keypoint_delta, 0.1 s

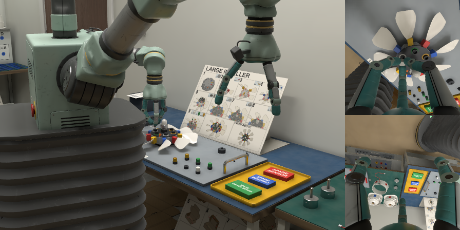R 187 242 984, 0 100 0, -36 0 93, 142, tips 0 -82 147, 71 41 147, -71 41 147. L -66 490 1652, 0 100 0, 77 0 63, 9, tips 0 12 146, 11 -6 146, -11 -6 146. Base. Camera 584, 0 27 96, 100 0 0

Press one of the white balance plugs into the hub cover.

R500500500 L500502499493500496507500507t500491495i490505494m511506494 B500500500
